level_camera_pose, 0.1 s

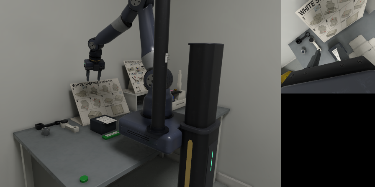R -285 182 1177, -18 92 35, 88 0 48, 55. Base. Camera 1265, 0 22 97, 100 -2 0
R429545544482592535588500548055 B500500500

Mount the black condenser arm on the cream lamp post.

R417552543479591535585499553055
